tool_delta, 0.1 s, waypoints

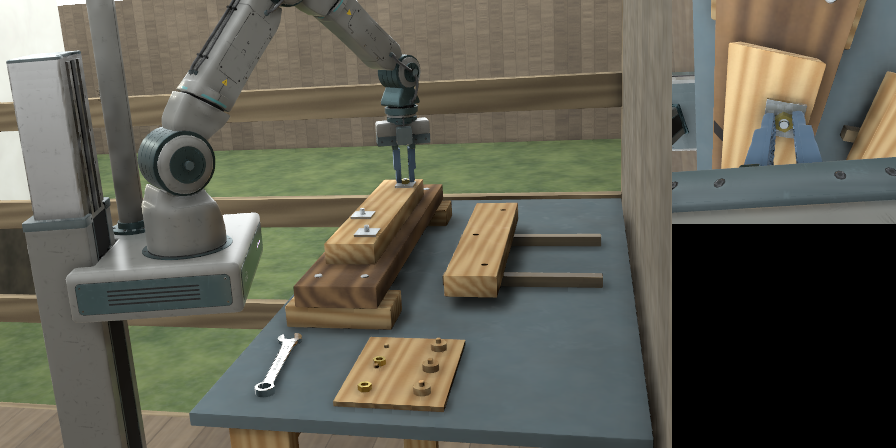R 115 419 1860, 0 100 0, 100 0 2, 16. Base. Camera 553, -2 27 96, 100 8 0

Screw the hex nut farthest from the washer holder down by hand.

R500500500501500580496 B500500500
